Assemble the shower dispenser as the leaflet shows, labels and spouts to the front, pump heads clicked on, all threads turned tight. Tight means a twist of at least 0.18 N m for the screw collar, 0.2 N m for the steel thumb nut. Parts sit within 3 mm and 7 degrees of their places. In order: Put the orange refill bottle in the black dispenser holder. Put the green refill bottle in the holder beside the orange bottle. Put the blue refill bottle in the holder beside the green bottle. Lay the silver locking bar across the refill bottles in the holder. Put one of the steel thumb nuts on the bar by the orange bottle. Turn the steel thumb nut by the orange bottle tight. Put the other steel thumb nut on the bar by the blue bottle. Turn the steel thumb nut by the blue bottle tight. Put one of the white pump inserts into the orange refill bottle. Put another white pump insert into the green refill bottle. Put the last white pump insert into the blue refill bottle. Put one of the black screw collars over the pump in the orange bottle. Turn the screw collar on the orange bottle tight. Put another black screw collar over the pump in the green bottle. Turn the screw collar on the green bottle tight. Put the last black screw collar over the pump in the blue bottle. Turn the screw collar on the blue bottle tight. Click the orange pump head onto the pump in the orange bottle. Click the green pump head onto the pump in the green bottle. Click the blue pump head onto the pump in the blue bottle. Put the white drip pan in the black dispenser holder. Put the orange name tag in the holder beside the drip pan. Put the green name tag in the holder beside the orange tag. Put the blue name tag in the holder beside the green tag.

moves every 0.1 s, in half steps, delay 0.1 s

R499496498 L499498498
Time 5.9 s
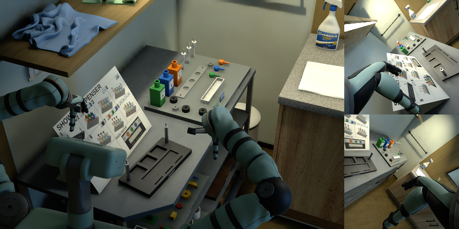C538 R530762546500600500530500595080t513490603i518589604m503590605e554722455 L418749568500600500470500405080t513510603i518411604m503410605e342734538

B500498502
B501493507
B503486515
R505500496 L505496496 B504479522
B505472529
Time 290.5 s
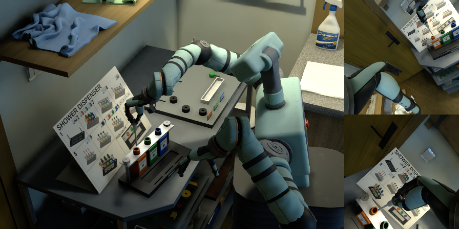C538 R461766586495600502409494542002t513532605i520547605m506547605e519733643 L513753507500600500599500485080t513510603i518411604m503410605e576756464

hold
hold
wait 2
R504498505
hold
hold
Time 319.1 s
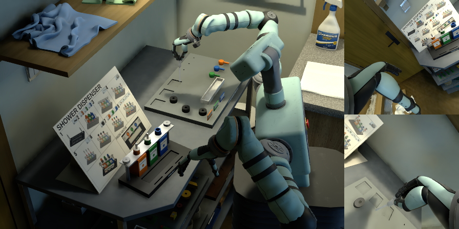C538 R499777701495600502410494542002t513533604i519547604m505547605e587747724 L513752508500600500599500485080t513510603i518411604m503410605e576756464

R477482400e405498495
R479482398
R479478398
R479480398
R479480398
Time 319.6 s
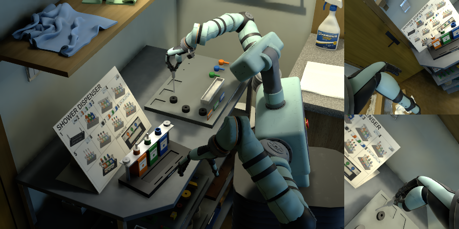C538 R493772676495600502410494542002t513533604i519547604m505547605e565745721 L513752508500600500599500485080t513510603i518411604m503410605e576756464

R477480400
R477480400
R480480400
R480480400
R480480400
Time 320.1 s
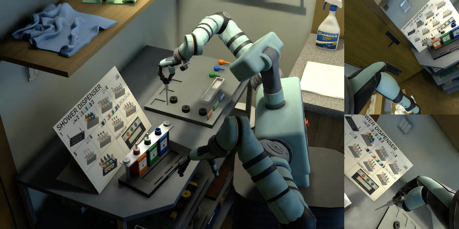C538 R486767645495600502410495542002t513533604i519547604m505547605e538734700 L513753507500600500599500485080t513510603i518411604m503410605e576756464

R478480401
R479482406e451484419
R481484414497498503500
R485488432
R490494454
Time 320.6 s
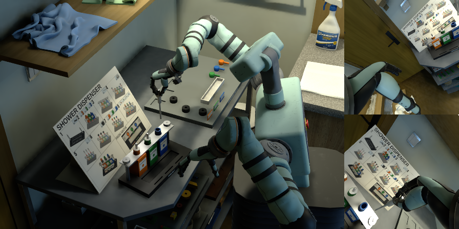C538 R480763619495600502409495542002t513533604i519547604m505547605e527728678 L513753507500600500599500485080t513510603i518411604m503410605e576756464

R497508477
R501520494
R503514503
hold
hold
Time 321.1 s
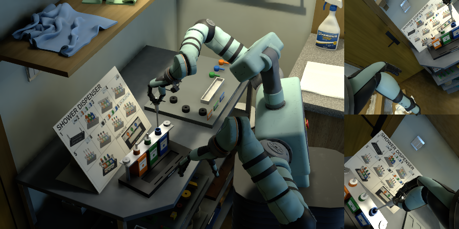C538 R479766614494600501409494542002t513533604i519547604m505547605e525729675 L513753507500600500599500485080t513510603i518411604m503410605e576756464

hold
hold
hold
R504498505
R505498506
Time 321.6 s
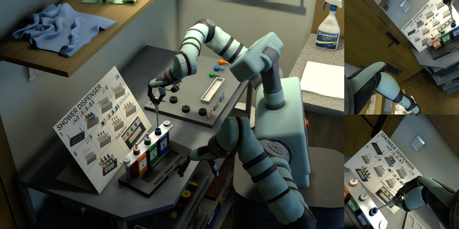C538 R479766614494600501409494542002t513533604i519547604m505547605e525729675 L513753507500600500599500485080t513510603i518411604m503410605e576756464

R504498505
hold
hold
R503502495506502501500
R504508492510502502500
R503516495
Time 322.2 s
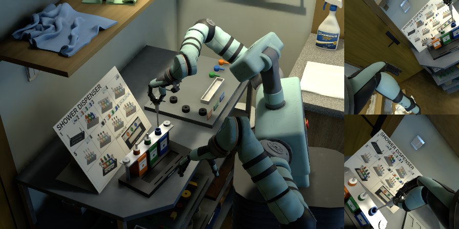C538 R479767614494600504410493542002t513533604i519547604m505547605e525728673 L513753507500600500599500485080t513510603i518411604m503410605e576756464

R503522497
R503528500
R503534503
R503546503e483530501
R503558500e477542503
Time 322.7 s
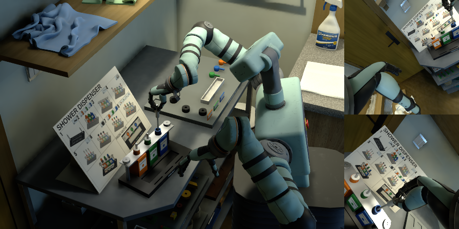C538 R479775613493600506410491542002t513533604i519547604m505547605e522732674 L513753507500600500599500485080t513510603i518411604m503410605e576756464

R503554500
R504542502
R504532502
R504526502
R501524502
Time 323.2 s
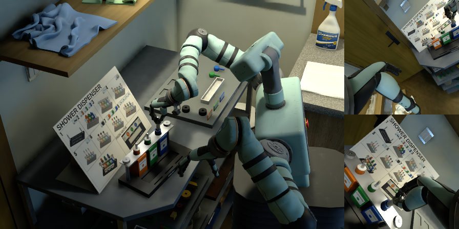C538 R479789613493600506410492542002t513533604i519547604m505547605e519739674 L513753507500600500599500485080t513510603i518411604m503410605e576756464

R501522502
R503522500t498502499
R504520502
R503510503
hold
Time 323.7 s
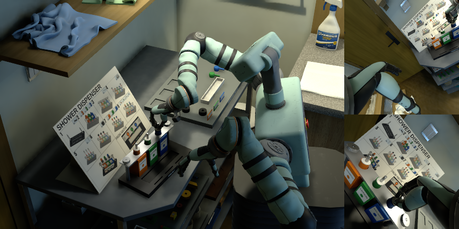C538 R479795613493600506410492542002t513532604i519547604m505547605e517742674 L513753507500600500599500485080t513510603i518411604m503410605e576756464

Rt499502500
Ri501501501
Rt499501500i500501500m500498499
Rt500501500i500500499m500499500
Rt500500499i500500499m500501500
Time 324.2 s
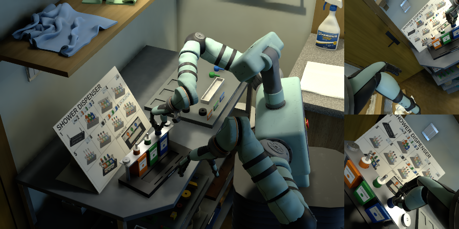C538 R479795613493600506410492542003t512532604i519548604m505547605e517742674 L513753507500600500599500485080t513510603i518411604m503410605e576756464

Rt500499499i500501500m500502500
Rt500498500i500502501m500502500
Rt500497500i500503501m500502500
Rt500496500i500504500m500505500
Rt500496500i500503500
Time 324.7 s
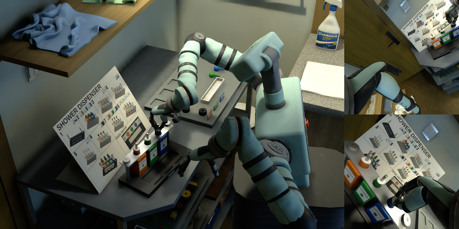C538 R479795613493600506410492542007t513530604i519549605m505550605e517742674 L513753507500600500599500485080t513510603i518411604m503410605e576756464

Rt500496501i500503501
hold
hold
Ri501501500
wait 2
R503480500
R503462503t500498500i500502500m500502500
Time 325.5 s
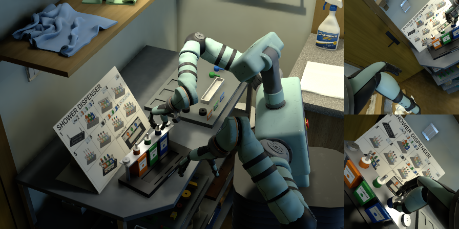C538 R479795613494600506410492542016t512525605i520554605m505554605e518741674 L513753507500600500599500485080t513510603i518411604m503410605e576756464

R507456512500494500500t500492500i500508500m500508500
R512460521500488500500t500487500i500513500m500513500
R516478536499478498500e514522558
R522498549499470498500t500493500e518548578
R524512558499468498500e526556585
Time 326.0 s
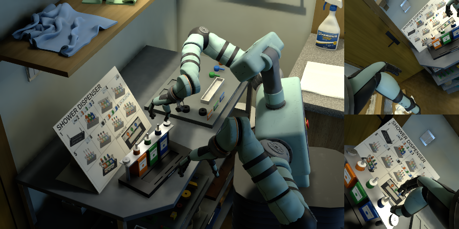C538 R482787619493600504405492530040t512513605i520566605m505566605e522743686 L513753507500600500599500485080t513510603i518411604m503410605e575756464

R526518559499466498500e537556589
R527520558499464498500
R527524558500464497500
R524522558500464497500
R526522559499464496500
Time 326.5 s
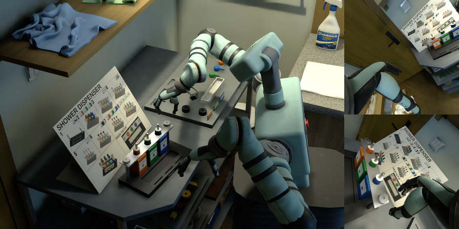C538 R488793635494600501400494497043t512511605i520567605m505567605e536758709 L513752507500600500599500485080t513510603i518411604m503410605e576756464

R527522558499464496500
R527522558500464497500
R526522559500464497500
R526522559500464497500
R527524558500464497500
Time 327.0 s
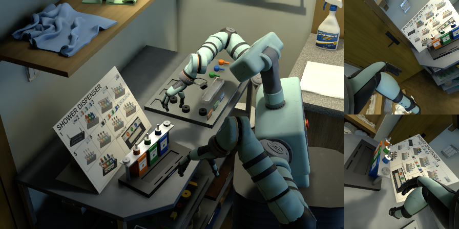C538 R495800651496600499407496463043t512511605i520567605m505567605e560763724 L513752507500600500599500485080t513510603i518411604m503410605e576756464

R526524556500464497500
R526522556502464496500
R526522559502464496500
R527524561500464497500
R527524561502466499500
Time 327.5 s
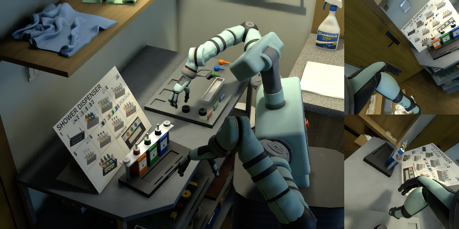C538 R502807667499600499425499434043t512511605i520567605m505567605e579757727 L513752508500600500599500485080t513510603i518411604m503410605e576756464

R523522553503476500500
R520520543502488499500
R513524525502494499500
R508526509
R504516502
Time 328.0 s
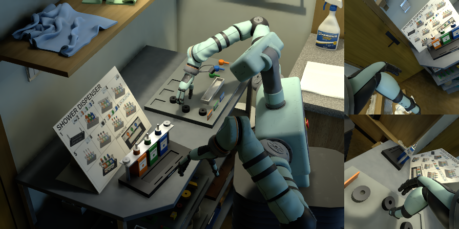C538 R506814678500600499436500423043t512511605i520567605m505567605e584754726 L513752508500600500599500485080t513510603i518411604m503410605e575756464

hold
hold
hold
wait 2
R500498497
hold
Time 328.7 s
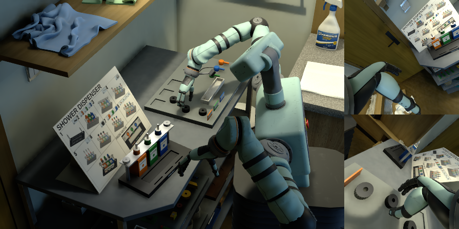C538 R506815678500600500436500423043t512511605i520567605m505567605e584755726 L513752508500600500599500485080t513510603i518411604m503410605e575756464

hold
hold
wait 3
R502506499
R502516496
R503520497
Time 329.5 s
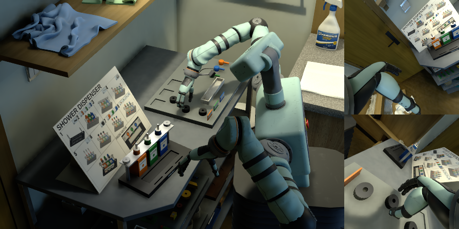C538 R506818677500600500436500423043t512511605i520567605m505567605e583756727 L513752508500600500599500485080t513510603i518411604m503410605e575756464

R502520499t500504500i500497500m500497500
R502518499t500506500i500495500m500495500
R503514500i500495500m500495500
R503506500t500505500i500495500m500495500
Rt500505500i500495500m500495500
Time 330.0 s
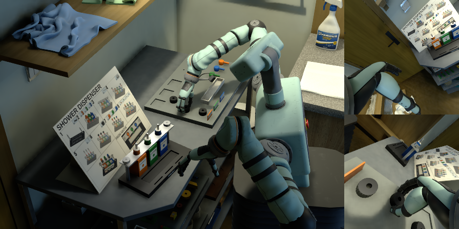C538 R506822677500600500436500423032t512517605i520562605m505562605e582758727 L513752508500600500599500485080t513510603i518411604m503410605e575756464

R502498499t501505499i499498500m500498500
Rt502516496i499493499m500493498
R502494499t502524492i498489497m500489496
R500480497t501520494i499490497m500490496
R497466490t501518495i499489498m500489497
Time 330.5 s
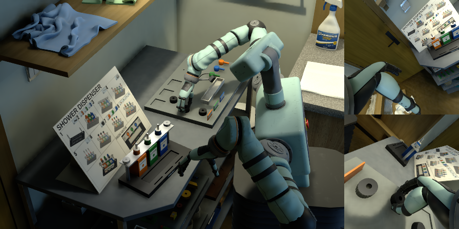C538 R506821677500600500436500423026t513521604i520559605m505560605e582758727 L513752508500600500599500485080t513510603i518411604m503410605e575756464

R488458473500498500500t501516496i499491498m500490497
R477456454500496500500t501515496i499492498m499491497
R468452436500494500500t501512497i499494499m499493498
R459450422498492501500t501510498i499495499m500495499
R457448416498492501500t500509498i499496499
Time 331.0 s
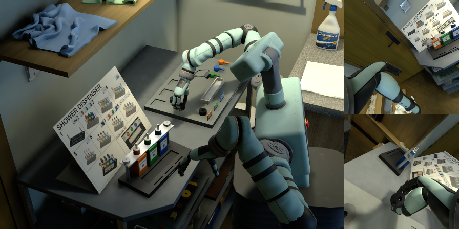C538 R499809663500600500440500420027t513520604i520559605m505560605e569765727 L513752508500600500599500485080t513510603i518411604m503410605e575756464

R458446415500492500500t500508498
R460446417500492500500i500496499
R460446417498492501500t501507498m500495498
R460446417500494503500t501510498
R460446417500494503500t501512498i499495499m499494498
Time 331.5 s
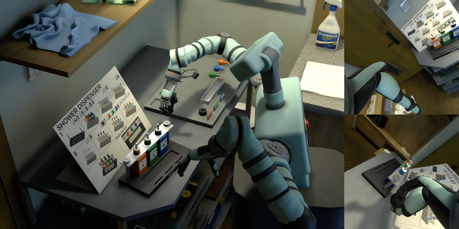C538 R488796642501600500445500416027t512519604i520559605m506559605e547768718 L513752507500600500599500485080t513510603i518411604m503410605e576756464

R458450415498492501500t501514497i499494499m499493498
R457454413498492501500t501515497
R456468412498492501500t501514497m500493498
R453480409497492503500t501512497
R452488407497492503500t500511498i499495499m500494499
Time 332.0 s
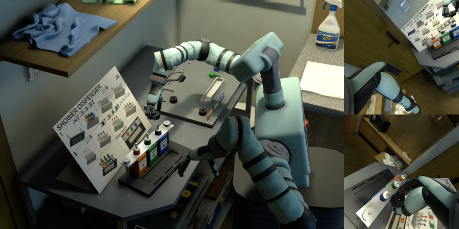C538 R474785614501600500452500412026t513520604i520559605m505560605e521763694 L513753507500600500599500485080t513510603i518411604m503410605e576756464

R453492409500492503500t500509498m500495499
R453494412500492503500i500496499m500495498
R457494416497494503500t501508498
R467496434i500497499
R477500457m500496499
